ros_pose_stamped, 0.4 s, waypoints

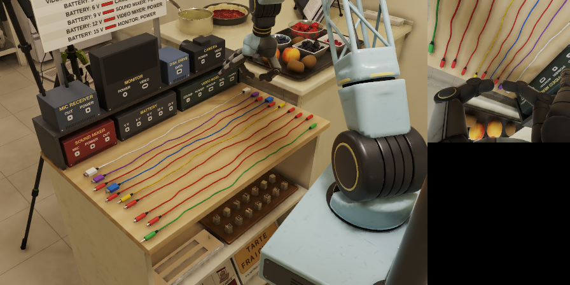R 605 -476 148, 10 -8 -99, 94 33 7, 14, tips 0 -21 157, 30 123 158, 0 16 159, -30 123 158. Camera -56 687 832, 48 -66 -59, -81 -59 0
pose: {position: {x: 0.6048, y: -0.4758, z: 0.1485}, orientation: {x: 0.577, y: 0.814, z: -0.004, w: 0.063}}
gripper: {position: 0.0137}
thumb: {thumb_x: 0.0000, thumb_y: -0.0209, thumb_z: 0.1574}
index: {index_x: 0.0303, index_y: 0.1231, index_z: 0.1580}
middle: {middle_x: 0.0000, middle_y: 0.0160, middle_z: 0.1591}
ring: {ring_x: -0.0303, ring_y: 0.1231, ring_z: 0.1580}

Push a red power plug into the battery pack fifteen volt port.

pose: {position: {x: 0.6039, y: -0.4980, z: 0.1365}, orientation: {x: 0.647, y: 0.759, z: -0.015, w: 0.071}}
thumb: {thumb_x: 0.0000, thumb_y: -0.0199, thumb_z: 0.1581}
index: {index_x: 0.0303, index_y: 0.1242, index_z: 0.1564}
middle: {middle_x: 0.0000, middle_y: 0.0171, middle_z: 0.1605}
ring: {ring_x: -0.0303, ring_y: 0.1242, ring_z: 0.1564}
